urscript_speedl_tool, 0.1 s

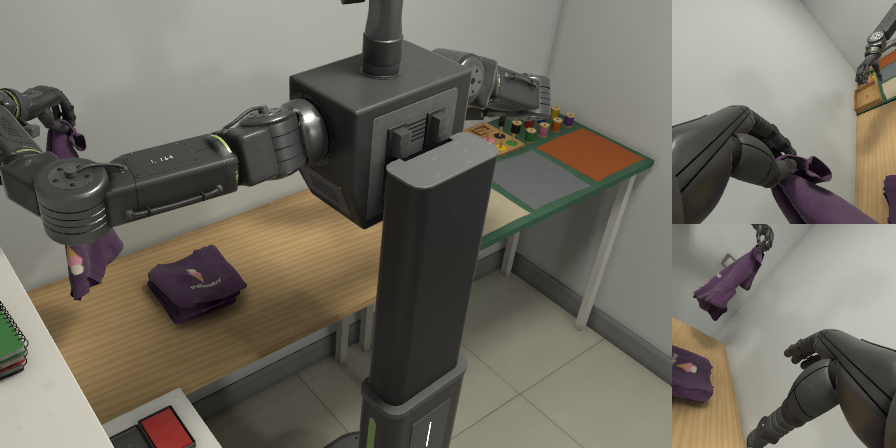R -2 849 1477, -57 82 -7, -82 -57 -9, 81, tips 13 -10 103, 18 89 104, 4 90 105, -11 90 102, -23 88 85. L -471 639 1152, 18 88 44, -33 47 -82, 0, tips 12 -36 103, 18 -48 105, 3 -48 105, -11 -44 102, -23 -45 91. Base. Camera 1181, 2 59 81, 100 -3 0

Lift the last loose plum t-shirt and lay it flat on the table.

speedl(in_tool([0.000, 0.000, 0.000, 0.00, 0.00, 0.00]), a=5) # right
rq_move(0) # right
set_thumb([0.000, 0.000, 0.000]) # right
set_index([0.000, 0.000, 0.000]) # right
set_middle([0.000, 0.000, 0.000]) # right
set_ring([0.000, 0.000, 0.000]) # right
set_little([0.000, 0.000, 0.000]) # right
speedl(in_tool([0.000, 0.000, 0.000, 0.00, 0.00, 0.00]), a=5) # left
rq_move(255) # left
set_thumb([0.000, 0.000, 0.000]) # left
set_index([0.000, 0.000, 0.000]) # left
set_middle([0.000, 0.000, 0.000]) # left
set_ring([0.000, 0.000, 0.000]) # left
set_little([0.000, 0.000, 0.000]) # left
set_base([0.000, 0.000, 0.00])
